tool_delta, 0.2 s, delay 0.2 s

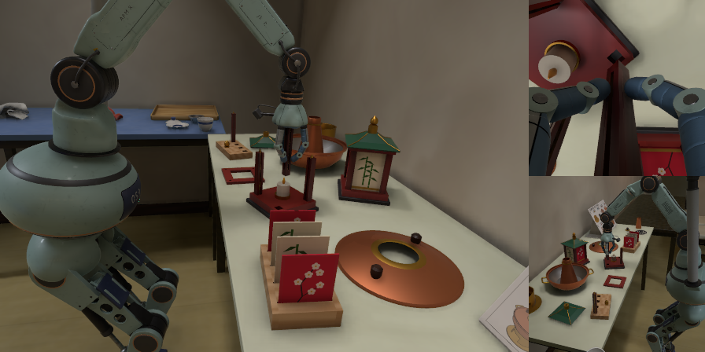R 78 287 870, 1 100 0, 63 0 78, 16, tips 0 -15 146, 14 8 146, -15 8 146. Base. Camera 411, 2 37 93, 100 -5 0

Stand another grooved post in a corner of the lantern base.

R498499525500500501485t500505498i493497497m508496496 B500500500
